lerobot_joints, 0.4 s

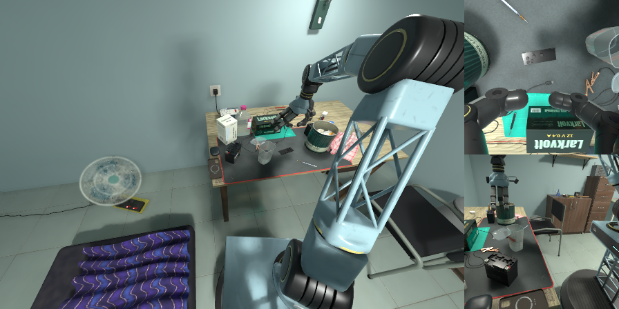R joints 22 29 16 90 -7 63 -107, 744 -123 946, -1 3 -100, -21 98 3, 25, tips 0 -29 158, 30 124 157, 0 19 160, -30 125 157. Torso joints 347. Base. Head 2 48. Camera 19 206 1496, 67 2 -74, 3 -100 0
{"j1.pos": 22.2, "j2.pos": 29.1, "j3.pos": 15.8, "j4.pos": 90.4, "j5.pos": -6.7, "j6.pos": 62.6, "j7.pos": -107.0, "grip.pos": 17, "thumb_x.pos": 0.0, "thumb_y.pos": -29.4, "thumb_z.pos": 157.6, "index_x.pos": 30.3, "index_y.pos": 124.2, "index_z.pos": 157.2, "middle_x.pos": 0.0, "middle_y.pos": 19.2, "middle_z.pos": 160.1, "ring_x.pos": -30.3, "ring_y.pos": 124.9, "ring_z.pos": 156.8, "t1.pos": 346.8, "forward.pos": 0.0, "left.pos": 0.0, "turn_left.pos": 0.0, "pan.pos": 1.9, "tilt.pos": 48.1}

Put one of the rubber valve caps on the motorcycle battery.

{"j1.pos": 20.7, "j2.pos": 34.5, "j3.pos": 15.0, "j4.pos": 90.7, "j5.pos": -8.0, "j6.pos": 56.4, "j7.pos": -104.7, "grip.pos": 11, "thumb_x.pos": 0.0, "thumb_y.pos": -21.5, "thumb_z.pos": 158.0, "index_x.pos": 30.3, "index_y.pos": 124.5, "index_z.pos": 157.0, "middle_x.pos": 0.0, "middle_y.pos": 18.9, "middle_z.pos": 160.1, "ring_x.pos": -30.3, "ring_y.pos": 125.0, "ring_z.pos": 157.1, "t1.pos": 346.8, "forward.pos": -0.1, "left.pos": 0.0, "turn_left.pos": 0.0, "pan.pos": 2.0, "tilt.pos": 48.1}
